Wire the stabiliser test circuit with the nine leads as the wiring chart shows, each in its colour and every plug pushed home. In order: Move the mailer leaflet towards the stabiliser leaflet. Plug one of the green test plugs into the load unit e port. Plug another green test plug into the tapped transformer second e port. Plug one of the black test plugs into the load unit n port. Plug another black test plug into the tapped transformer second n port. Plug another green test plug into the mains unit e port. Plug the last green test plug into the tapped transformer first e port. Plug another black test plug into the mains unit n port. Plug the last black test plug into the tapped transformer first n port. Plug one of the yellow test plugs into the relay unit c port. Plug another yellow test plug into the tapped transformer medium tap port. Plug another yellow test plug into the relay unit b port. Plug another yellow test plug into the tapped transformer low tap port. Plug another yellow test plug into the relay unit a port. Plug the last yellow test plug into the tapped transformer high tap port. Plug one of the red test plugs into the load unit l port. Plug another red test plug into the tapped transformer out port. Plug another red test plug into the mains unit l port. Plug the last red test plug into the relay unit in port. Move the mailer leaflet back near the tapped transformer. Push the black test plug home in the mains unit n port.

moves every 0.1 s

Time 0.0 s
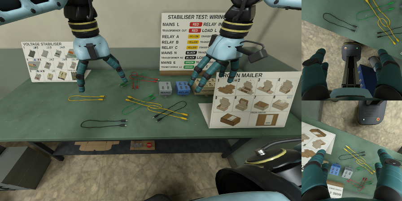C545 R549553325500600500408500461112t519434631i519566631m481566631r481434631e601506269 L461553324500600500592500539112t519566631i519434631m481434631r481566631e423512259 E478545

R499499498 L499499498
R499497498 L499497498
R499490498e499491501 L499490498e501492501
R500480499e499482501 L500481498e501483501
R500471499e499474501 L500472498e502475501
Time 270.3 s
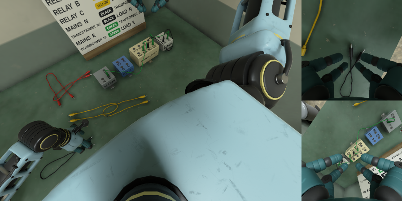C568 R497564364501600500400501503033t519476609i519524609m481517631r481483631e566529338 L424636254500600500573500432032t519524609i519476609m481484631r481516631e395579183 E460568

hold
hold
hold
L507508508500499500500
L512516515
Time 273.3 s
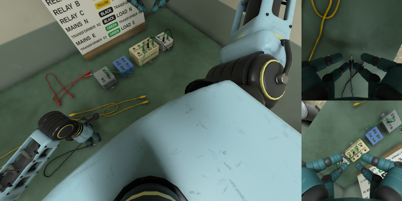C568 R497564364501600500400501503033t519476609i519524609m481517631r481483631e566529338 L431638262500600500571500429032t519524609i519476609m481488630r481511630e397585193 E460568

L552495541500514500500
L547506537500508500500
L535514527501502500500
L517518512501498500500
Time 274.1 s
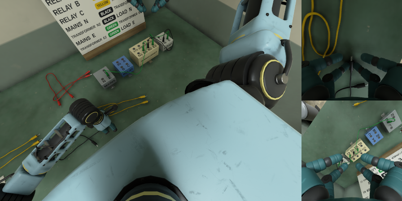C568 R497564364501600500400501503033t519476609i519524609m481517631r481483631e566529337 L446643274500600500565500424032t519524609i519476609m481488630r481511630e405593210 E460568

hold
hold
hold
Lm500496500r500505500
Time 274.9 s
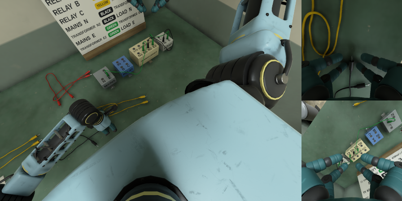C568 R497564364501600500400501503033t519476609i519524609m481517631r481483631e566529337 L445643274500600500565500424032t519524609i519476609m481481630r481518630e404593209 E460568

Lm500503501r500497501
Lm500504501
hold
hold
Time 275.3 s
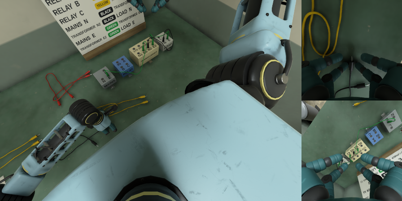C568 R497564364501600500400501503033t519476609i519524609m481517631r481483631e566529337 L446643274500600500565500424032t519524609i519476609m481484631r481516631e405593209 E460568

L498498498509501489500
L496496497517502478500
L493494493525503469500
L490495490528504465500m500499500
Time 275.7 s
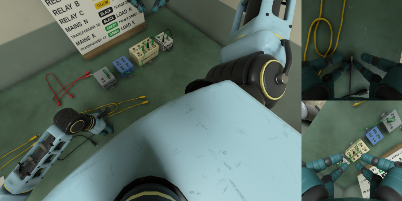C568 R497564364501600500400501503033t519476609i519524609m481517631r481483631e566529337 L445642273522596517563499422032t519524609i519476609m481486631r481515631e401591198 E460568

L488496489529504463500m500498500
L486497489529503462500m500497501
L484499490529502462500m500496502r500500501
L482501491529500463500
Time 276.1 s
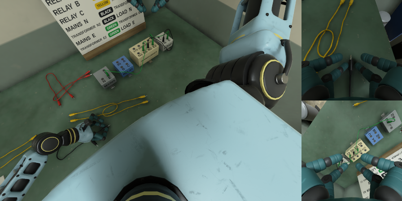C568 R497564364501600500400501503033t519476609i519524609m481517631r481483631e566529338 L443640270559570540557498418032t519524609i519476609m481484631r481516631e399583177 E460568

L480504492528498463500m500497502
L481506492527497465500
L486506494520497474500m500500501
L492504497512497485500m500502500r500500499
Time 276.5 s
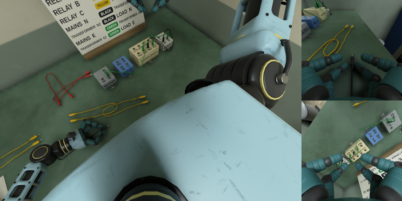C567 R497564364501600500400501503033t519476609i519524609m481517631r481483631e566529338 L439640269577533555558500419032t519524609i519476609m481483632r481516632e405587171 E460568

L496503499m500504498
Lm500505497r500499499
Lm500505497
Lm500504497r500497499
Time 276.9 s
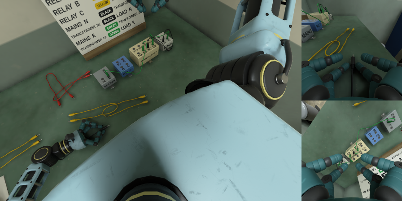C568 R497564364501600500400501503033t519476609i519524609m481517631r481483631e565529338 L438640269577529557559500419032t519524609i519476609m481487630r481517631e407589171 E460568

Lm500501498r500496499
L499500498m500497500r500495499
L499498498m500495502r500494499
L499498498499503500500m500496502r500494499
L500498498499504499500m500498502
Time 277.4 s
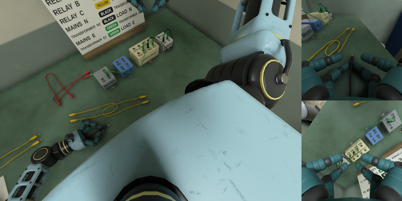C568 R497564364501600500400501503033t519476609i519524609m481517631r481483631e566529338 L438640268577529556559500419032t519524609i519476609m481485630r481512630e407588171 E460568

L500499499499504499500r500501500
Lr500504501
hold
hold
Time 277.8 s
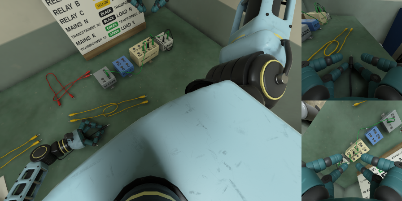C568 R497564364501600500400501503033t519476609i519524609m481517631r481483631e566529337 L438640268579529554556498417032t519524609i519476609m481484631r481513631e407589172 E460568

hold
Lr500501500
hold
L501499499500501500500
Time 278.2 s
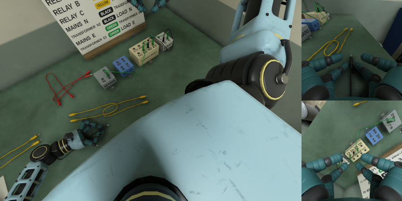C568 R497564364501600500400501503033t519476609i519524609m481517631r481483631e566529337 L438640268580529553556498417032t519524609i519476609m481484631r481515631e407589172 E460568

L501500498
L501501498
L500502498
L500502499
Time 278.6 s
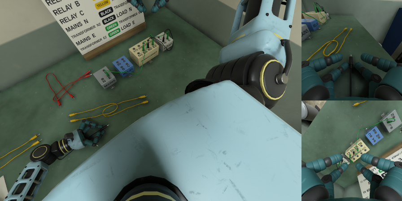C568 R497564364501600500400501503033t519476609i519524609m481517631r481483631e566529337 L438640268580529553555498417032t519524609i519476609m481484631r481515631e407589172 E460568

hold
Lm500501500
hold
Lm500501500
Lm500501500
hold
L500499499
L500498499
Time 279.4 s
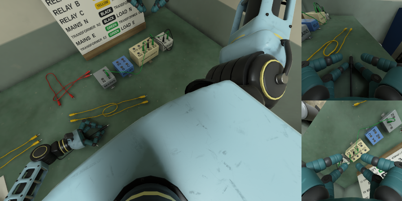C568 R497564364501600500400501503033t519476609i519524609m481517631r481483631e566529338 L438640268580529553555498417032t519524609i519476609m481485631r481515631e407589172 E460568

L499498499501499500500
L498499499502499501500
L498501499m500499500
L499502499
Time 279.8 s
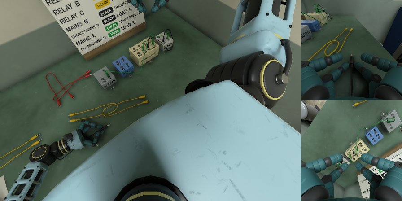C568 R497564364501600500400501503033t519476609i519524609m481517631r481483631e566529337 L437640268579529554556500417032t519524609i519476609m481485631r481515631e407589172 E460568

hold
hold
Lm500502500r500498500
Lm500517493r500483493
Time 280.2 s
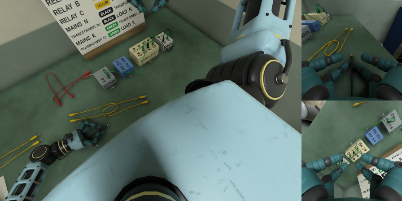C568 R497564364501600500400501503033t519476609i519524609m481517631r481483631e566529338 L437640268579529554556500417032t519524609i519476609m481485631r481515631e407589172 E460568

hold
Lm500513494r500487494
Lm499510496r499490496
Lm499510496r499491496
Lm499510496r498491496
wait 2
L501488500498504503500
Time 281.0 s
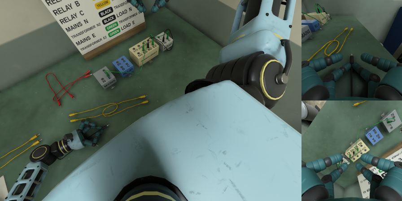C568 R497564364501600500400501503033t519476609i519524609m481517631r481483631e566529338 L437640268579529554556500417032t519524609i519476609m481491629r481509629e407589172 E460568

L502475502495510508500
L503457505493518514500
L504445507491525520500
L504439511491530525500
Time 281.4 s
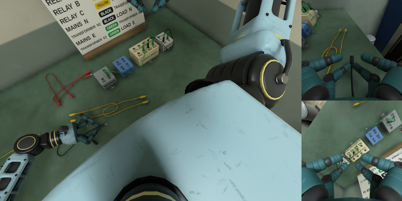C568 R497564364501600500400501503033t519476609i519524609m481517631r481483631e566529338 L439628270583544535539501408032t519524609i519476609m481491629r481509629e401584175 E460568

L504441514491533529500
L504451520493535532500
L503463525496536534500
L503476531500537535500
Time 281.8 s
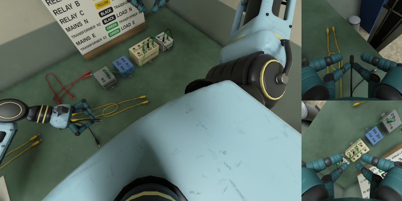C568 R497564364501600500400501503033t519476609i519524609m481517631r481483631e566529337 L439615274573568505507501400032t519524609i519476609m481491629r481509629e394580195 E460568

L503487536503537534500
L503495538506537534500
L502499539510537533500
L501501539513538532500
